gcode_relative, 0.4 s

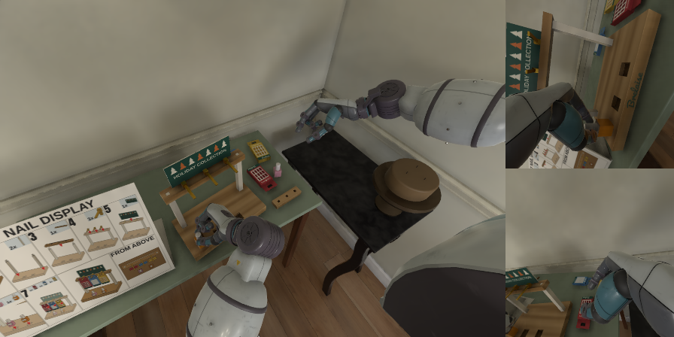R 599 -408 1022, -10 75 -65, 99 13 0, 19, tips 21 31 153, 22 85 155, 9 54 93. L 462 7 869, 10 69 -71, -99 5 -9, 3, tips 21 -41 153, 24 -74 155, 9 -55 79. Base. Camera 140 -30 1511, 60 -25 -76, -38 -92 0

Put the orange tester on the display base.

T1 G91 G1 X19.9 Y11.3 Z-48.6 A-6.6 B-0.5 C-1.6 S18.9
T2 G91 G1 X0.0 Y0.0 Z0.0 A0.0 B0.0 C0.0 S4.4
T2 M100 (thumb) -0.9 10.6 2.7
T2 M100 (index) -2.1 -11.4 3.8
